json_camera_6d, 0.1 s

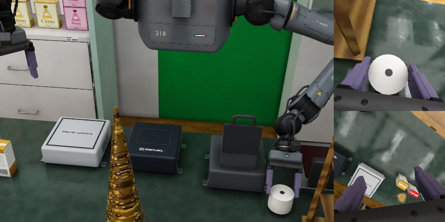R -386 -83 1040, 3 86 51, -81 32 -49, 94. L 349 246 1246, -14 97 -22, -98 -10 16, 71. Camera 960, 0 -84 -55
{"right": {"position": [-0.386, -0.083, 1.040], "rotation": [0.590, 0.392, -0.706, -0.807, 0.323, -0.495], "gripper": 0.094}, "left": {"position": [0.349, 0.246, 1.246], "rotation": [-0.135, -0.239, -0.962, -0.981, -0.104, 0.164], "gripper": 0.071}}

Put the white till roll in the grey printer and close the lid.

{"right": {"position": [-0.386, -0.083, 1.040], "rotation": [0.590, 0.391, -0.706, -0.807, 0.323, -0.495], "gripper": 0.094}, "left": {"position": [0.356, 0.223, 1.241], "rotation": [-0.233, -0.254, -0.939, -0.942, -0.183, 0.283], "gripper": 0.061}}
